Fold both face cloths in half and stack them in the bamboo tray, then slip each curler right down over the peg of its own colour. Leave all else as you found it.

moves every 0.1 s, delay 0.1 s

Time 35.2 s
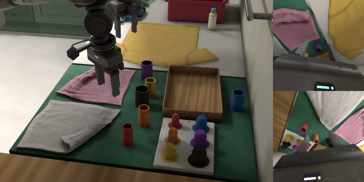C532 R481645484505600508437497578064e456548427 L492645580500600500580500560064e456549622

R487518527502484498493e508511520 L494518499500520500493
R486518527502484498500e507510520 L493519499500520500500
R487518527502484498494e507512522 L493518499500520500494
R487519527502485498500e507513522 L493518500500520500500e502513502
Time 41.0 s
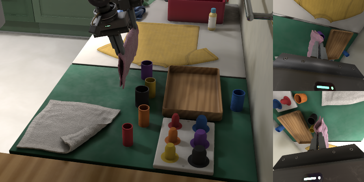C532 R493635521528595512405525519004e457541460 L502635571524597495595475481004e455549624

R558501486498499489500e504510503 L556501487499499489500
R557502486498500489500 L556502487499499489500
R558503485498499489500 L557503487499499489500
R557506486498499490500 L556506488498499489500e513516474
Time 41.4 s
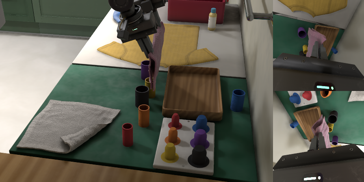C532 R516634515541591510409539517004e458544460 L525635566537592493591462483004e460553614

R557509486498499490500 L555509488498499490500e514518469
R556512487498499491500e509535509 L555511489499498491500
R556514487499499492500e509542510 L554514489499498491500
R554517486499500492500e507546515 L552516488499499492500
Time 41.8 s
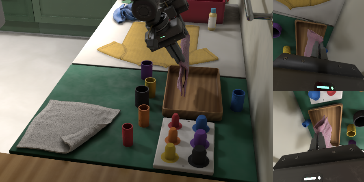C532 R539637510551585509415550514004e461555464 L548637561548587491586451486004e466560601

R550518487499500492500e503549522 L549519489500499493500
R537524491e500551528 L537523492500499494500
R523530494499500496500 L522529496
R507532498499500498500 L506532500
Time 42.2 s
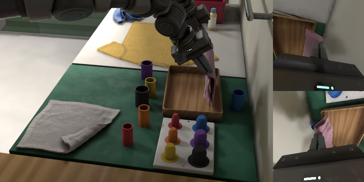C532 R559645505558581509419557513004e463574472 L566645556556583491582444487004e469575581

R493536501499500500500 L493537502501500500500
R482532502500500503500 L483532504501500502500
R474528503501500505500 L475528505501500504500
R471524503501500505500 L471525505501499505500
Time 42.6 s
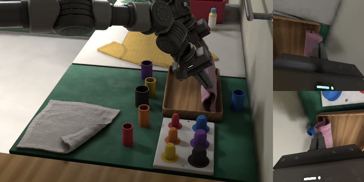C532 R558658505557581508418556512004e463584474 L566658556556583491582444487004e469583580

R470523504500500505500e503504481 L469524505501499506500
R471524504500500505500e501506484 L470524505501500505500
R472524503500500505500 L472524506501500505500
R474522503501500504500 L474524505500500504500
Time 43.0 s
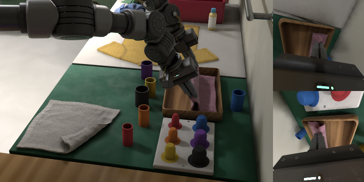C532 R546667506552585509415551513004e464584466 L554667557550586492585450487004e469583590

R476521503501500504500 L475521505500500504500
R480517502 L479518504501500503500
R485512501500501502500 L484514503e500501505
R491507500 L491509502e500500502
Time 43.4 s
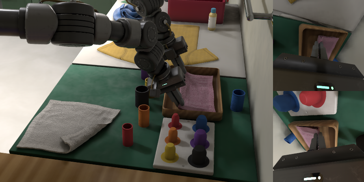C532 R537675508548587511413547513004e464587461 L545675559546589492588454486004e468585596

R497503500499500501500 L496503502500500501500
hold
hold
hold
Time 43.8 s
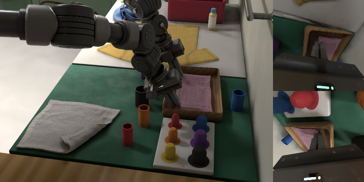C532 R535677508547588510412546513004e464588461 L543677559545589492588455486004e468585597

R500500499500500500524 L500500500501500500524
hold
hold
L499501501
